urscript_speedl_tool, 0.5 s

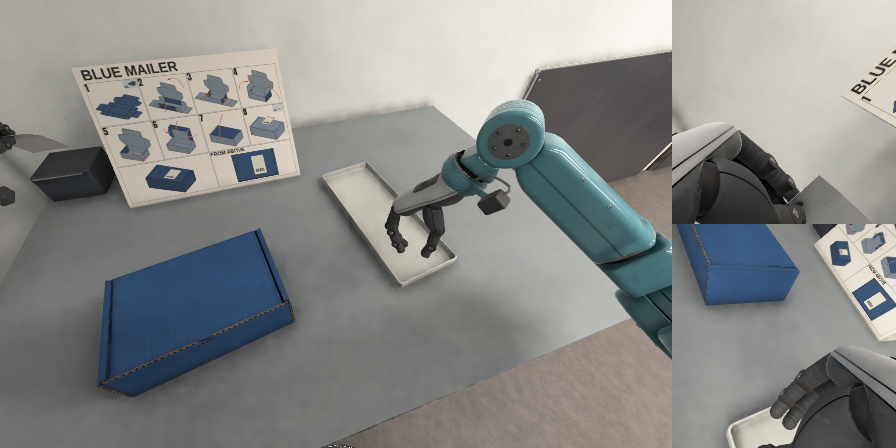R 135 379 285, 11 96 -26, -84 23 48, 26, tips 15 27 125, 21 67 126, 4 68 125. L -633 277 472, -22 53 82, 14 85 -51, 0, tips 15 -41 124, 21 -53 125, 4 -52 125. Base. Head 0 48. Camera 467, 0 75 67, 100 0 0

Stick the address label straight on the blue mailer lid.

speedl(in_tool([0.005, -0.007, -0.027, 0.00, 0.00, 0.00]), a=5) # right
rq_move(185) # right
set_thumb([0.000, 0.000, 0.000]) # right
set_index([0.000, 0.000, 0.000]) # right
set_middle([0.000, 0.000, 0.000]) # right
speedl(in_tool([0.000, -0.023, -0.017, 0.00, 0.00, 0.00]), a=5) # left
rq_move(255) # left
set_thumb([0.000, 0.000, 0.000]) # left
set_index([0.000, 0.000, 0.000]) # left
set_middle([0.000, 0.000, 0.000]) # left
set_base([0.000, 0.000, 0.000])
set_head([0.00, 0.00])
